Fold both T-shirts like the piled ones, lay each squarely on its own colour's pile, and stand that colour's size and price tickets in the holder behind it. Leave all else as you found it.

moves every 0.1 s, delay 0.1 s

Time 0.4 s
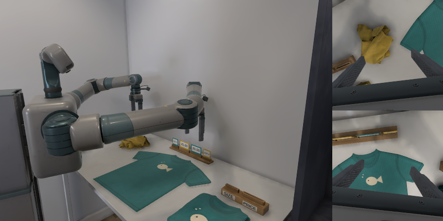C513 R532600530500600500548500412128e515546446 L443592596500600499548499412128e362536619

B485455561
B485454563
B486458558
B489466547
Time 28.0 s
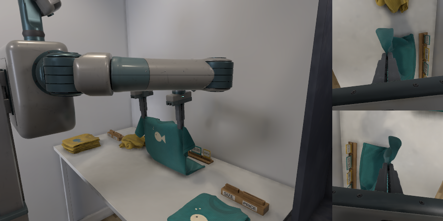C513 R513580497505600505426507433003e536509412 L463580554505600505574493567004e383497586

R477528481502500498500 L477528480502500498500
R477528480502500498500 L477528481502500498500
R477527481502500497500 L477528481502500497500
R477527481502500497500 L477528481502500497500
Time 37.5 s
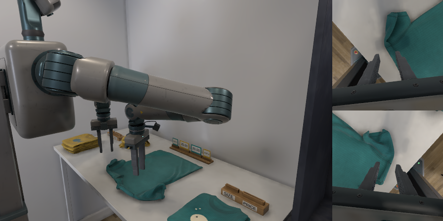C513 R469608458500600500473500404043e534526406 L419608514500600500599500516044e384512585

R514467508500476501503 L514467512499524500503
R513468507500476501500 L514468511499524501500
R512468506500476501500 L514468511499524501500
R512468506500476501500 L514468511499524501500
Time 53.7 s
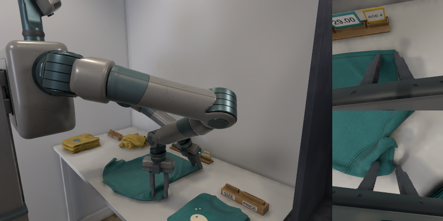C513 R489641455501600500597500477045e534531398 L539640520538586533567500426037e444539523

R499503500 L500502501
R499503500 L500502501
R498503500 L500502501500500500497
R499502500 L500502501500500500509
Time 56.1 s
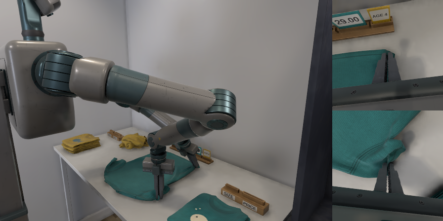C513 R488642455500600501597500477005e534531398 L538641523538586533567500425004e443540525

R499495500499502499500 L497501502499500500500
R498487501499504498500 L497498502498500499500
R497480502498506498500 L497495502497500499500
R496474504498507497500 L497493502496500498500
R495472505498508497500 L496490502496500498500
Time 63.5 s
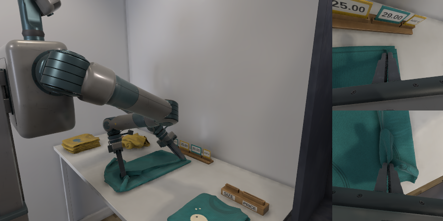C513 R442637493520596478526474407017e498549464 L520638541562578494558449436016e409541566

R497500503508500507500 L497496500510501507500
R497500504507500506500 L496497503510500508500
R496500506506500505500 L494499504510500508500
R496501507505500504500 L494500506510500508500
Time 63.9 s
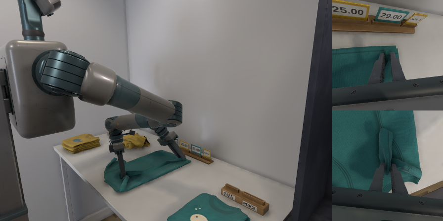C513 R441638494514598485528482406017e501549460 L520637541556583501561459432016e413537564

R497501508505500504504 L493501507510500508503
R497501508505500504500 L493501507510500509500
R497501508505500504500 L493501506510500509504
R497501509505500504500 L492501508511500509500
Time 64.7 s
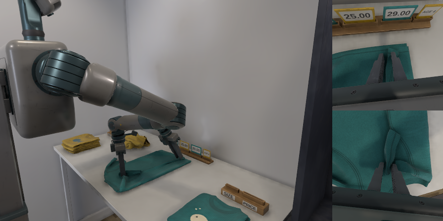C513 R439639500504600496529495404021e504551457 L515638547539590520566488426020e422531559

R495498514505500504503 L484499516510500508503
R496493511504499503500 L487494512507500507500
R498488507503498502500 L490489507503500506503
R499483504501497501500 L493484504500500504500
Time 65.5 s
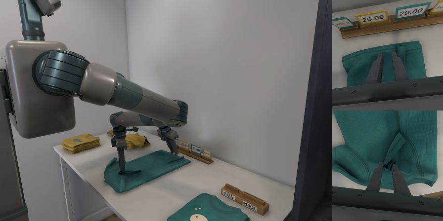C513 R437632505500600501533501405024e506547457 L509633552529592526566500425028e423523560

R500481501500496500500 L494482501498500502500
R499481501 L494483501498500502500
R499483501500497500500 L494484501498500502500
R499487501 L496488500
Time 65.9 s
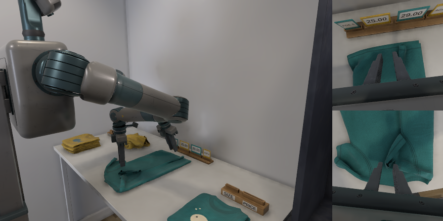C513 R437626506499600501536501407028e507543459 L507627553526594524566500425028e422519562

L497492500499500501503
hold
hold
hold
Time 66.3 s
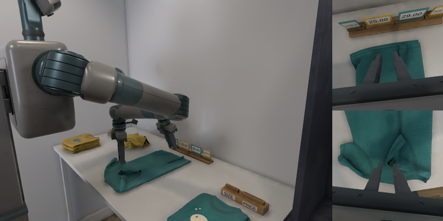C513 R437624506499600501537501407028e507542459 L506625553526594523566500425031e421518563

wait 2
R504498497500499499503 L493498504500501501500
R509496495500498499500 L485496509499502502503
R515494494501497498500 L477494515498503503500
R519492493501496497500 L471493517497504504504
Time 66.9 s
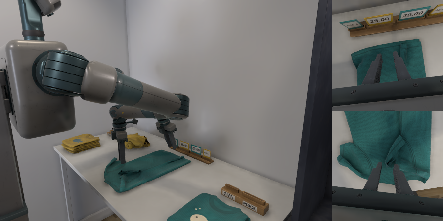C513 R439624505500600501538501408031e508541458 L504625554525594522565500424034e418516566

R522491492501495496500 L466492521497505504500
R525489490501495496503 L462491523497506505500
R528488489501494496500 L458490526496507506500
R530487488502494496500 L454489528496507507505
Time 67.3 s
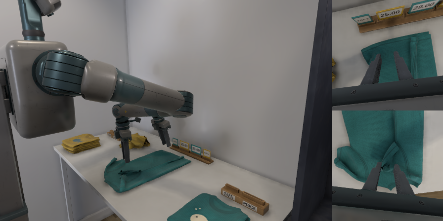C513 R446621503504600502543500410034e513536454 L494623561522596517561501421035e409513573

R533487489502493495500 L450488530495507507500
R535488493502493495500 L447488529495508507500
R539490510503492493500 L442492518495508508500e460488522
R542494530505491491500 L438495504496509508504e464487518
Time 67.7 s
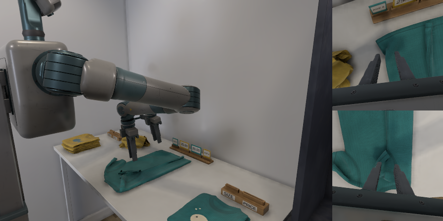C513 R457617501508600505550500413034e519531449 L478619570516598511554500416040e395508581

R546497546506490490500 L435498493496509509500
R547498555507489489500 L433499488496509509500
R548498558508489489500 L431499487496509509500
R547498559508489488500 L433499486496510509500
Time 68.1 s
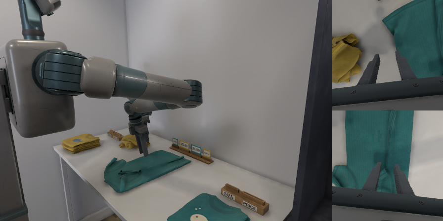C513 R472617518518597514560500420034e518526452 L455619567507600504545501411044e382505586

R540500561508491489500 L440501482496509508500e466507510
R531504563507493490500 L449504478497508506500e470514508
R521508564507496492500 L459507474498507504500e480513505
R514511564506498493500 L467508472499506502500e487511503
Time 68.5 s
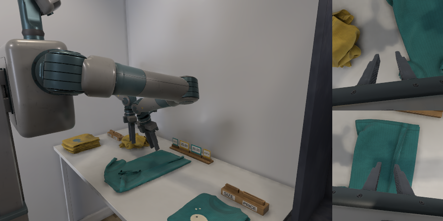C513 R482617535526594522566499425034e513525459 L440620562501600501537500407044e372507589

R509512562506499494500 L473508471500505501500
R506512559505499494500 L476508471500504501500
R505511555505500495500 L478508473500504500500
R504510551505500495500 L479507475500504500500
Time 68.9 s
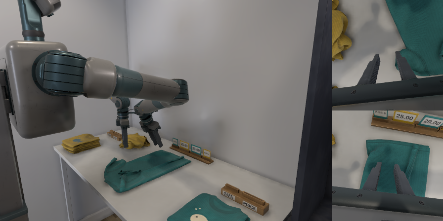C513 R485622557532590528567499426034e503529469 L431623552500600500531500405044e370510589

R504509546505500496500 L481506477500504500500
R503508542504500496500 L483505479
R503507536504500497500 L486505481500503500500
R502505530503500497500 L489504484
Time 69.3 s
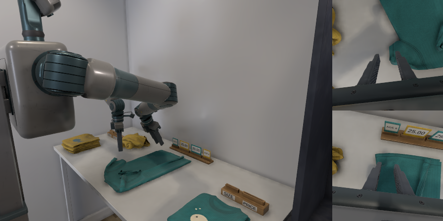C513 R486624570536588531567499426034e492533477 L426625546500600500528500404044e369512589

R501504519 L492502489500502500500
hold
R500500503
hold
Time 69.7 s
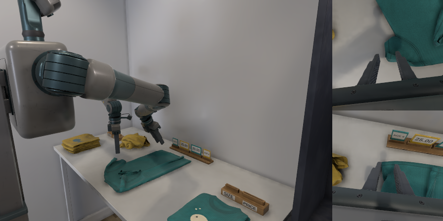C513 R486626576537587532567499426034e488534480 L423626543500600500526500403044e368513589

R499499499501500500500
hold
hold
R500504498 L499505497
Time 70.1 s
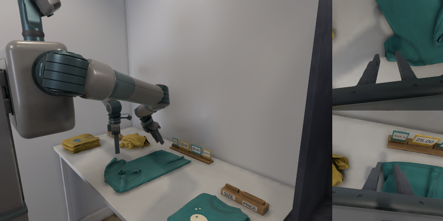C513 R486626577537587533567500426034e488534480 L423626543500600500526500403044e368513589

R501510498 L499512496e501514498
R501517497 L498519495e499523497
R502520497 L499523495e498526497
R501522496 L498525494e500526496
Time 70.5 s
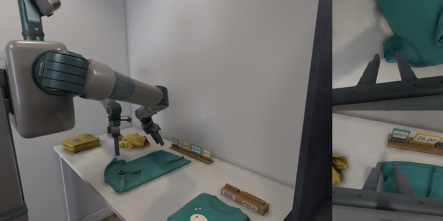C513 R487632576537587533567499426034e486537480 L423632542500600500526500403044e368519588

R501522497501500500500 L498526494500500500500
R501521497 L498524494
R501519497 L499521495
R500512498 L499514496
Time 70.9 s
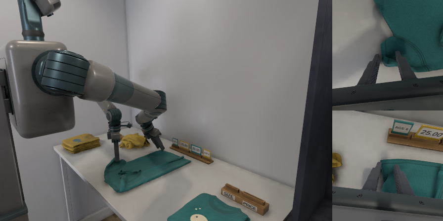C513 R487638576537587534567500426034e484542479 L423639541500600500526500403044e369525587

hold
hold
R500499498
R500499498
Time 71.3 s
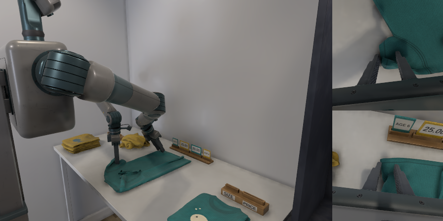C513 R487640576537586534567500426034e483543479 L423641540500600500526500403044e369527587

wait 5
R500500499 L500501498
L500502498
L500503498
R501500499 L499502499
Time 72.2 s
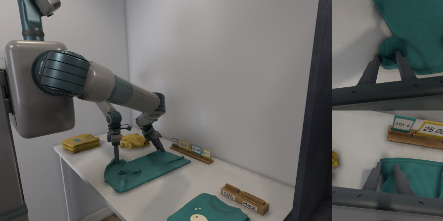C513 R487640576537586534567500426034e483543479 L423641540500600500526500403044e370527587

L499502499
R501500499 L499502499
R501500499 L500503499
R501501499500500500492 L500503499500500500490
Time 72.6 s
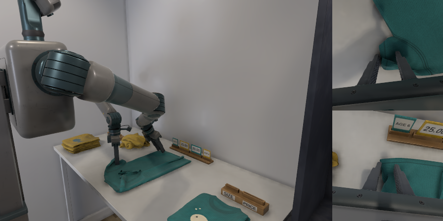C513 R487640576537586534567500426034e482543479 L423642540500600500526500403044e369528587

R501501499 L500502498500500500490
R502502498500500500496 L500502497500500500490
R502502498 L500501497501500501496
R502502498500500500495 L500501497501500501490
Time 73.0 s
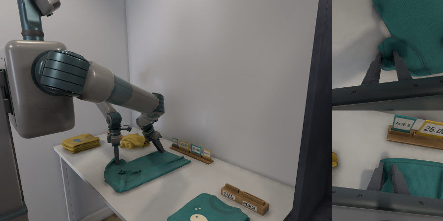C513 R488641576537587534567500426023e482544479 L423642540500600499526499403030e369528586

R502501497 L500502497
R502501497500500500495 L500502497501500500494
hold
R501501497500500500496 L500501497501500500494
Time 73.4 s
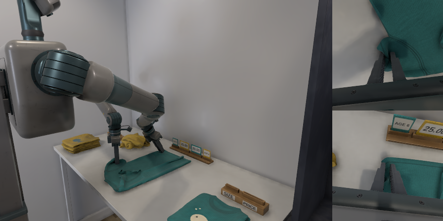C513 R488641576537586534567500426013e482544479 L423642539500600500526500403017e370528586

R502501497
R501501497500500501497 L500502497500500501496
R502501497 L500502496
L500502496
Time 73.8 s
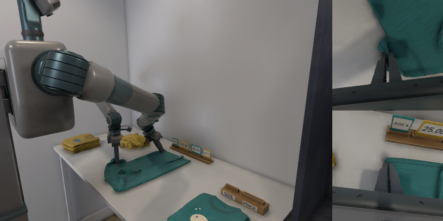C513 R489641575537587534567500426004e483544479 L423642539500600500526500403006e371528586

R501501497 L500501495
R501502497
hold
hold
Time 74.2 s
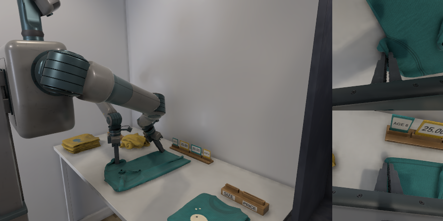C513 R489641575537587534567500426004e483544479 L423642538499600500526500403006e371529586

R501501497 L500502498
hold
R501502497
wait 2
R501499498501500501500 L500495498501498500500
R501496497502500502500 L501489497502496500500
R501493497503500503500 L502482496503493500500
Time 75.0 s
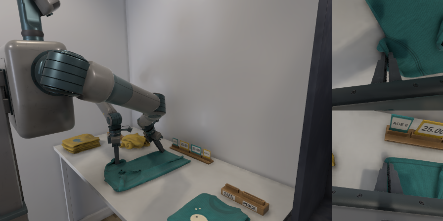C513 R489641575536587534567501426004e484544478 L423642538499600500527500404006e372529586

R502490497503500503500 L503477495504492500500
R502488496504500504500 L503474493504491500500
R501488496504500504500 L505474491504491500500
R503489495504500505500 L506474489504490501500
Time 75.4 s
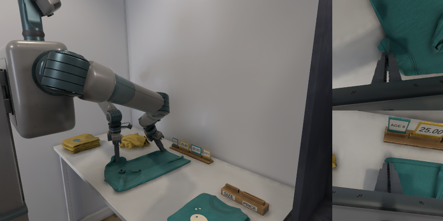C513 R490638575533587537567506426004e490542475 L424635536499600504535504406006e373526586

R503489495504500505500 L509474487504490501500
R505489493504500505500 L511474485504490501500
R505488492505500505500 L513474483504489501500
R506488491505500506500 L513476481504489501500
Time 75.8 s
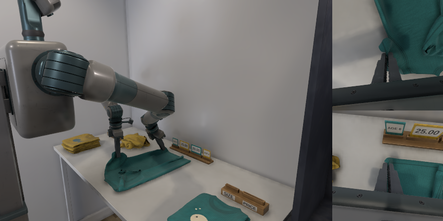C513 R491635573529587540566512426004e496540471 L427627533498600508545508411006e380524585

R506489491505500506500 L515477479504489501500
R507490490505500506500 L517480477504488501500
R507492490505499506500 L519482475505488501500
R508493489505499506500 L520485473505488502500e542498481
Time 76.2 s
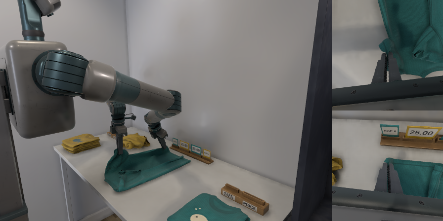C513 R493632571523586545565520427004e502539465 L432621527495599511556512418006e390523581

R509494489505499506500 L520488472505488501500e542501478
R509495489506500506500 L521492472504488501500e541502476
R508496489506500506500 L520496471504487501500
R508498488506500506500 L521500472505487501500
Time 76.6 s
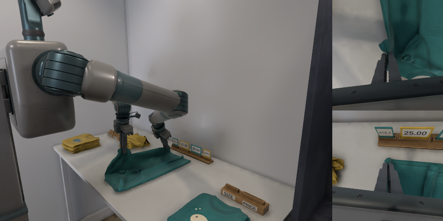C513 R497631568517585550564530429004e508539459 L440617518491598516567517428006e403524575

R508500489506499506500 L520504473505487501500
R508502490506499506500 L519509474505487501500
R508503490505499506500 L517512476504487501500
R507505491505500506500 L515516478504488501500
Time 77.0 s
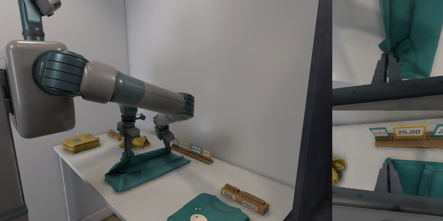C513 R500631565510583555562538432004e513541452 L447619510487597519576522439006e415528566

R505506492505500506500 L514518481504488500500
R504508493505500506500 L512520484504488500500
R504508494505500505500 L510522486504488500500
R503508496505500505500 L507523489504489500500
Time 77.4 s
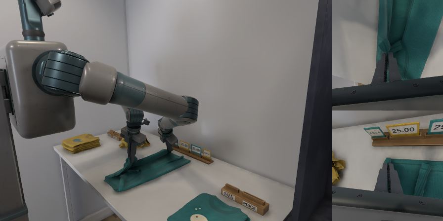C513 R501633563506581559560545433004e515544447 L451625505484596521583525449006e421534559

R502508497505500505500 L504523492504490500500
R500508498504500504500 L503522495504491500500
R499507498504499504500 L502520496503492501500
R499505499 L501514498
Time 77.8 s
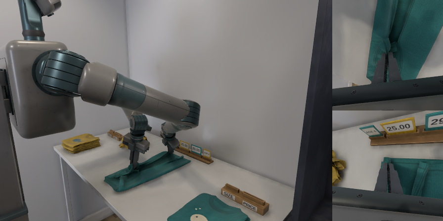C513 R502636562501578563557551436004e515547444 L453632503481595523587527460006e423539554

L500508499501497500500
L499503499
hold
hold
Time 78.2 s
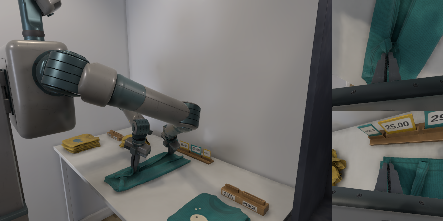C513 R502637562499577564557553437004e515547443 L453635503479595524589528464006e424541553

hold
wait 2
R498499499 L499499501
R497499499
hold
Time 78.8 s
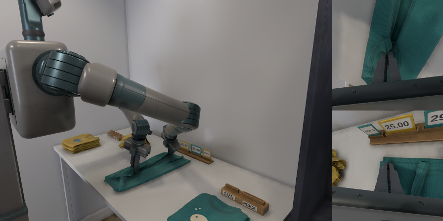C513 R502637562499577564557553437004e515548443 L453635503479595524589528464006e423541553

hold
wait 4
R501499497497500498504 L500500499498499499504
R503498495494500496510 L501500498497499498514
R504498494492500494500 L501501498495499496500
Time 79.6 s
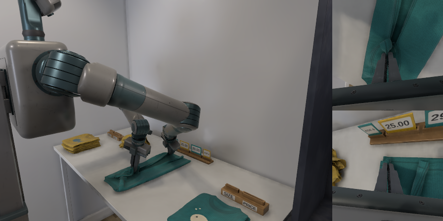C513 R502638561500578563557552436013e515547444 L453635503480595523589528464018e423541554

R505498493491500492500 L501501497495500496500
R504498493491500492500 L502501496495500495500
R504499493491500492500 L504501494495500496500
R504500493491500492500 L506502493495500496500
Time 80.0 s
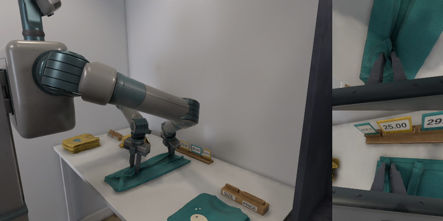C513 R504637560507583556561541432014e515543447 L454636502484597518590522463020e420542556

R504500493491500492503 L507502493495500496503
R504501493490500492500 L507502492495500495500
R504500493490500492500 L506501492495500495500
R505500493490501491500 L506501491494500495500
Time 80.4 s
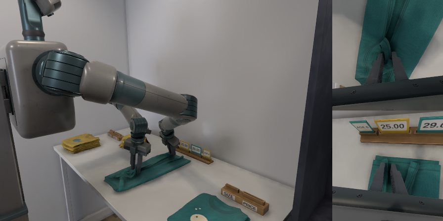C513 R506638558514587548564529429017e513540452 L456636500489599513591515462023e418543557

R505500492490500491500 L508501490494500495500
R506500491490500492500 L510501489494500496500
R508500489490500492500 L512500487495500496500
R509499488490500492500 L514500486495500495500
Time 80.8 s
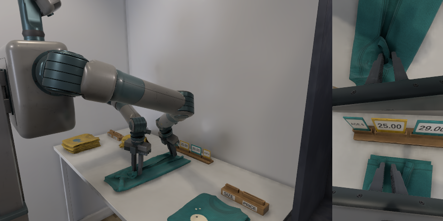C513 R508638556522590538566515426017e511538457 L459637497494600507592508461023e417544558

R510498487491500492503 L515499485495500495503
R507495488492500494500 L512496487495500496500
R504492490493500496500 L508492490496500497500
R502487492 L504487493
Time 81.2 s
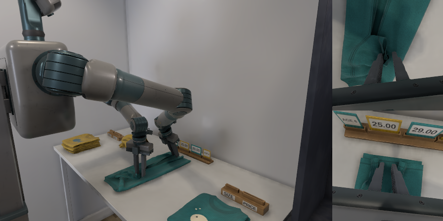C513 R511638552530591529567502426020e509535459 L464636493499600501592502461026e417545557

R501483493497500500504 L501484496
R500481494498500501500 L500482498
R499481494498500502500 L499481499500500500503
R499482495498500502500 L498481499
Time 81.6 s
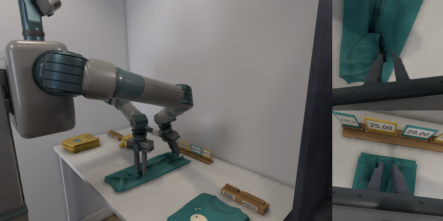C513 R511633550530592526567500426024e511531459 L465631492500600500592500461029e417542558

R499481496498500502504 L498482498
R498482496498500503500 L498482498
R499482495 L498482499
R499482495498501502500 L498482499
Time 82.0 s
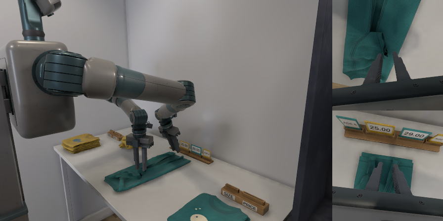C513 R511627549527593525567500426028e513527458 L464626492500600500592500461029e418539559

R499483495498500502500 L498484499
R498487497 L499488499
R499492498499500501503 L499493499
hold
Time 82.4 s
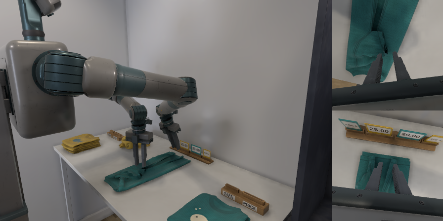C513 R511623548526594523567500426028e514525457 L464622491500600500592500461029e418537560

hold
hold
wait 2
R499493488499501501500 L494495504500501499503
R499486477498501502503 L489490508500503499505
